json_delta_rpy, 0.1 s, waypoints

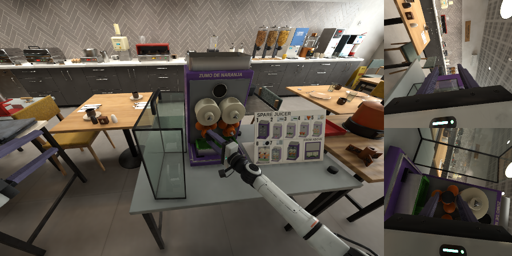R 688 -49 183, 83 56 -3, -1 8 100, 56. L 431 483 343, 99 -11 1, -1 2 100, 61. Base. Head 4 36. Camera 157 6 622, 81 5 -59, 7 -100 0

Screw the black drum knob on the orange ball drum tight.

{"right": {"rotation": {"roll": 0.7, "pitch": -0.9, "yaw": -12.5}}, "left": {"position": {"x": 0.9, "y": -0.3, "z": 0.7}, "rotation": {"roll": 0.0, "pitch": -0.4, "yaw": 0.1}}, "base": {"forward": -0.4, "left": 0.0, "turn_left": 0.0}, "head": {"pan": -0.3, "tilt": 0.0}}
